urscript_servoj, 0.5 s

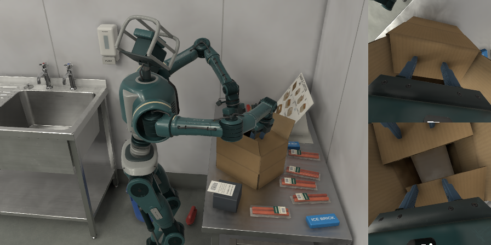R joints 95 26 -99 75 -70 80 -73, 517 -91 228, -12 20 -97, 86 50 0, 61. L joints 114 20 -121 104 103 -50 17, 448 19 224, 15 -23 -96, 85 52 1, 60. Torso joints 459. Base. Camera 50 -1460 1174, 8 85 -52, 99 -10 -2
servoj([1.6534, 0.4484, -1.7339, 1.3096, -1.2284, 1.4006, -1.2807]) # right
rq_move(113) # right
servoj([1.9877, 0.3568, -2.1137, 1.8099, 1.8005, -0.8645, 0.2975]) # left
rq_move(115) # left
set_torso([0.459])
set_base([0.000, 0.000, 0.0000])

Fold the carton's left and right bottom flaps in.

servoj([1.6638, 0.4504, -1.7380, 1.3278, -1.2388, 1.3992, -1.2643]) # right
rq_move(115) # right
servoj([1.9855, 0.3386, -2.1047, 1.7860, 1.8273, -0.9030, 0.2812]) # left
rq_move(116) # left
set_torso([0.456])
set_base([0.000, 0.000, -0.0002])
